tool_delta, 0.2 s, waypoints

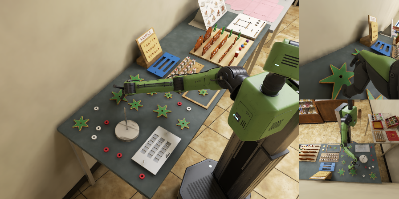R -166 1122 1018, -36 93 7, 20 0 98, 43, tips 15 7 119, 15 86 120, 6 44 74, -10 41 66. Base. Camera 1159, 1 76 65, 100 -1 0

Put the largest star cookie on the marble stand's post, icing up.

R497499514503500494501t500500500i500500500m500500500r500500500 B500500500
